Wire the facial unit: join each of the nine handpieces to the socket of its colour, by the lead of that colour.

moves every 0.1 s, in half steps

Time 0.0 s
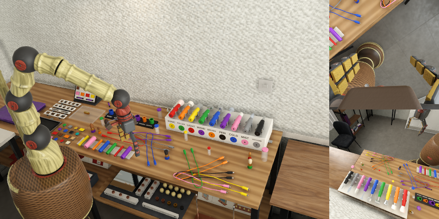C535 R431749537501600500548499412132e340631554

R496496501
B501498501
B502493504
B504485509
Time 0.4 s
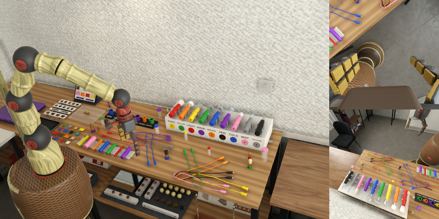C535 R431749538501600500548499412132e340631553

B506477513
B508470518
B510464522
B513457525
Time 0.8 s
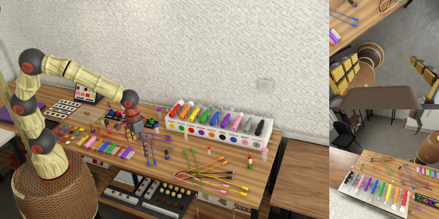C535 R442749534501600500553499415132e349631546

R499498498 B515451529
B516446532
B517441535
B519437537
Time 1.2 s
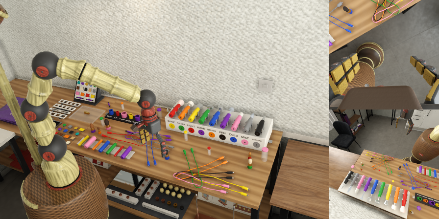C535 R461749531501600500561499421132e367631534

B521433539
B521431541
B521430542
B522429542
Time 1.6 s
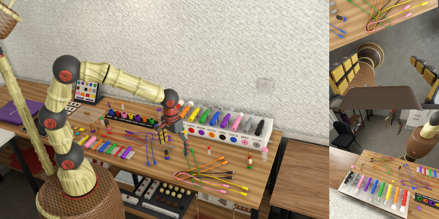C535 R486749528500600500570500429132e391631520

B522429542
B522429542
B521431541
B520434539
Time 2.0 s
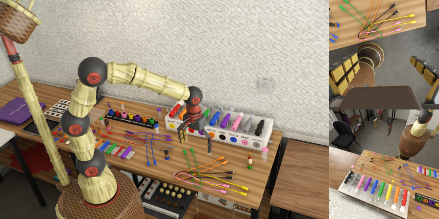C535 R510749529500600500578500438132e417631510

B519437537
B518440535
B517445533
B515451530
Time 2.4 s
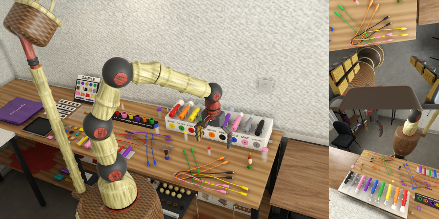C535 R530749532500600500584500446132e440631503

B513457526
B510463522
B508469518
B506476514
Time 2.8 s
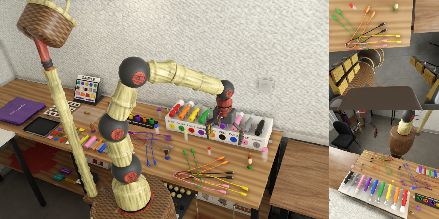C535 R542749535500600500587500451132e454631500

B505484509
B503492504
hold
hold
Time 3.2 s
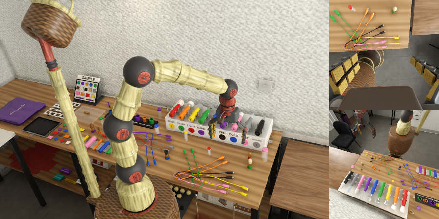C535 R544749536500600500588500452132e459631500

hold
hold
hold
hold
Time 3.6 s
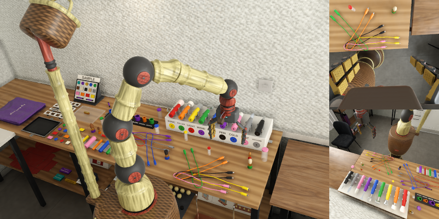C535 R544749536500600500588500452132e459631500

hold
hold
R483504511500500500460
R465512526500500500460
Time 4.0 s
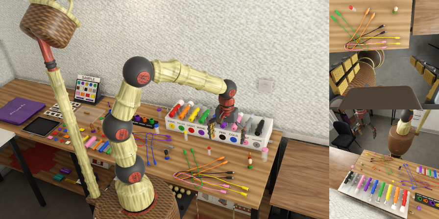C535 R543750537500600500588500452132e459631500

R442524546500500500460
R425532561
R416536571500498500460
R410540573500498500460
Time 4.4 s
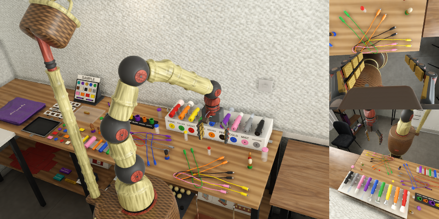C535 R528758551501600499588499453107e455631502

R410542573503498501460
R412542572503500501460
R413544570503500501460
R414546571503498501460
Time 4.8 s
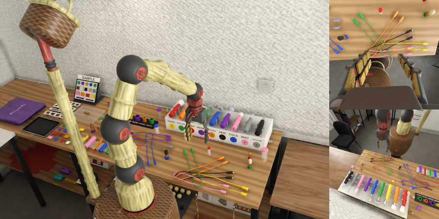C535 R510768566501600499588498453072e453633507

R414550571503498501460
R416550571503498501460
R415552569501498504463
R417554568
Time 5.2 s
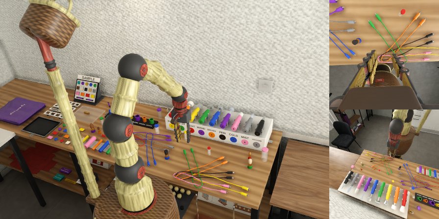C535 R492779582501600499589499454036e453636517

R419558567503500501500
R421558567
R422558564
R428556559
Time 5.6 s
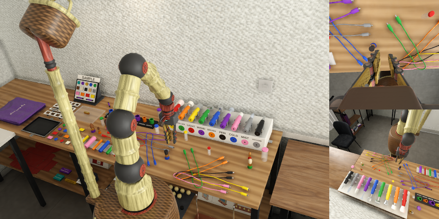C535 R475791596501600499589498454022e451642532

R444546545
R463530531503498503500
R482512513
hold
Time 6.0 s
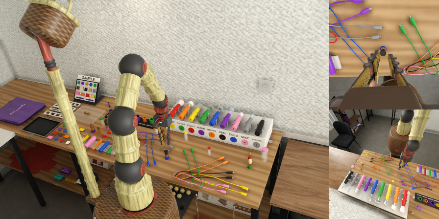C535 R468797602500600500589500454022e449646540

hold
hold
hold
hold
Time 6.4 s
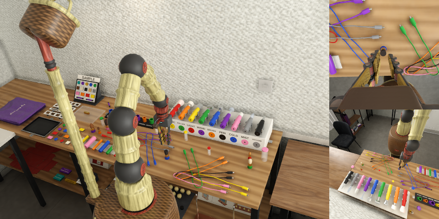C535 R469797602500600500589500455022e450646540

R501496497
R503494497
hold
hold
hold
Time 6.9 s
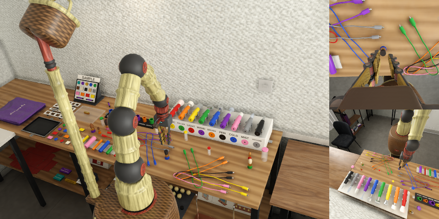C535 R469797602500600500589500454022e450646540

R501498497500500500517
hold
hold
hold
hold
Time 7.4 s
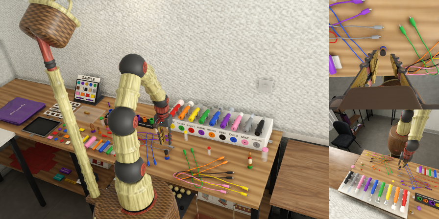C535 R469797602500600500589500454038e450646540

R499496498
hold
hold
R498508494
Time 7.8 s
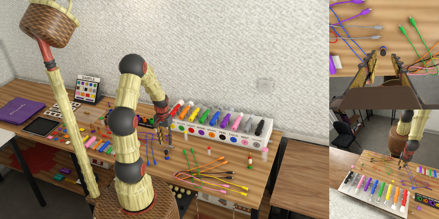C535 R469797602500600500589500454039e450646540

R494530490
R491556488
R493576492
R495578493
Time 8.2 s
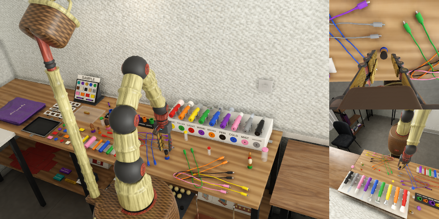C535 R467810601500600500589500454039e451652546

R498570494
R500552496
R500536496
R500520496
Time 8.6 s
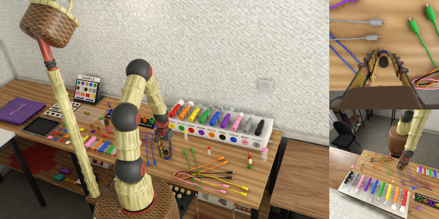C535 R467821601500600500589500454039e453659554

R500508496
R501500497
hold
R499496498500500500482
hold
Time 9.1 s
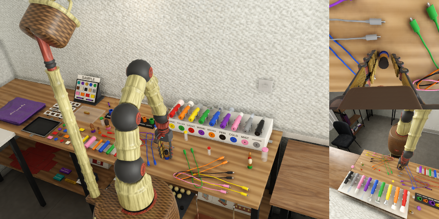C535 R467822601500600500589500454039e453660554

hold
hold
hold
hold
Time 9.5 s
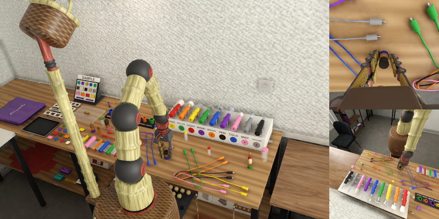C535 R467822601500600500589500454027e453660555

hold
hold
hold
hold
R503476497
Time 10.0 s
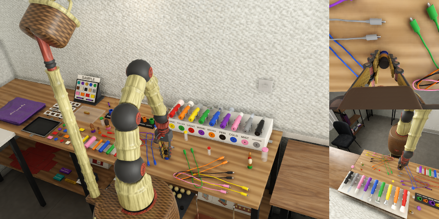C535 R467822601500600500589500454023e453660555

R510454494
R539440479
R572446458
R601466444
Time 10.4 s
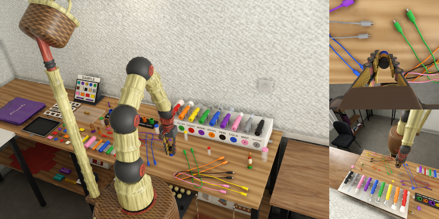C535 R477811595500600500589500455023e456653546

R611486438
R614498435
R614498435
R614498433
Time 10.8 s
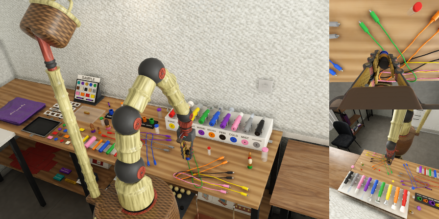C535 R501810582499600500589501455023e468652538

R614498435
R614498435
R617498436
R614500435
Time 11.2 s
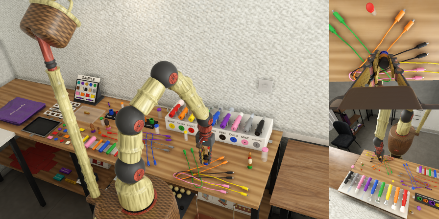C535 R524810568499600500589501455023e480654531

R614500435
R615498437
R614498435499500498500
R612498436
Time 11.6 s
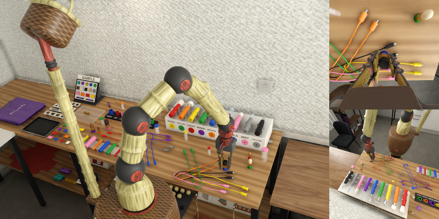C535 R548811555499600501589501454023e492657524

R612498436
R613498438
R613498438
R615498437
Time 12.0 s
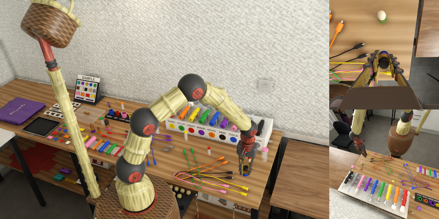C535 R572810542499600500589501454023e505663518

R612498436
R612498436
R611498436
R611498438
